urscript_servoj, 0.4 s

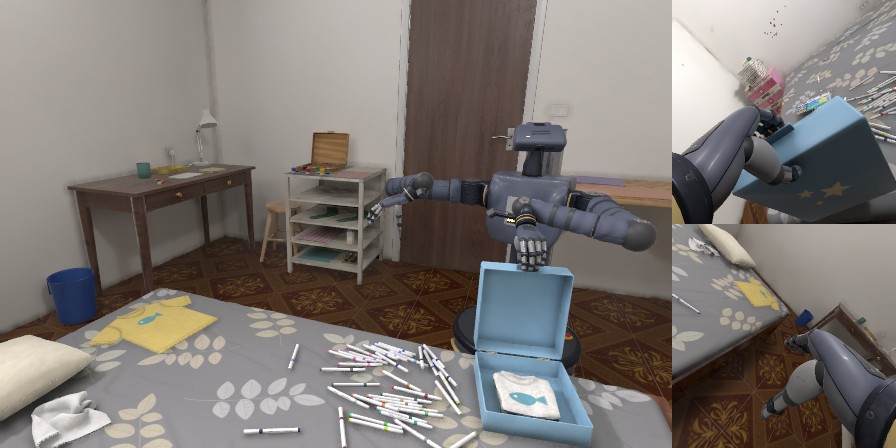R joints 86 70 -70 125 48 -115 92, 480 -399 347, 12 -17 -98, 56 -80 21, 96, tips 15 -12 123, 21 106 124, 4 106 125, -13 107 122, -28 104 102. L joints 89 31 -82 120 34 -115 97, 546 131 330, 34 16 -93, -84 -40 -37, 62, tips 16 -9 124, 21 -86 125, 4 -86 125, -13 -87 122, -27 -82 109. Torso joints 372. Base. Camera 1787 422 791, -75 -61 -28, -63 78 0
servoj([1.5059, 1.2196, -1.2153, 2.1820, 0.8297, -2.0092, 1.6095]) # right
rq_move(0) # right
set_thumb([0.015, -0.012, 0.123]) # right
set_index([0.021, 0.106, 0.124]) # right
set_middle([0.004, 0.106, 0.125]) # right
set_ring([-0.013, 0.107, 0.122]) # right
set_little([-0.028, 0.104, 0.102]) # right
servoj([1.5492, 0.5416, -1.4304, 2.0984, 0.5916, -2.0067, 1.6950]) # left
rq_move(91) # left
set_thumb([0.016, -0.009, 0.124]) # left
set_index([0.021, -0.086, 0.125]) # left
set_middle([0.004, -0.086, 0.125]) # left
set_ring([-0.013, -0.087, 0.122]) # left
set_little([-0.027, -0.082, 0.109]) # left
set_torso([0.372])
set_base([0.000, 0.000, 0.0000])

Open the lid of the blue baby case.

servoj([1.5024, 1.2206, -1.2171, 2.1831, 0.8277, -2.0065, 1.6116]) # right
servoj([1.5900, 0.5367, -1.4919, 2.1247, 0.6184, -2.0061, 1.7632]) # left
rq_move(28) # left
set_thumb([0.016, 0.003, 0.124]) # left
set_index([0.021, -0.097, 0.126]) # left
set_middle([0.004, -0.096, 0.125]) # left
set_ring([-0.013, -0.096, 0.122]) # left
set_little([-0.027, -0.097, 0.106]) # left
set_torso([0.373])
set_base([0.000, 0.000, -0.0004])
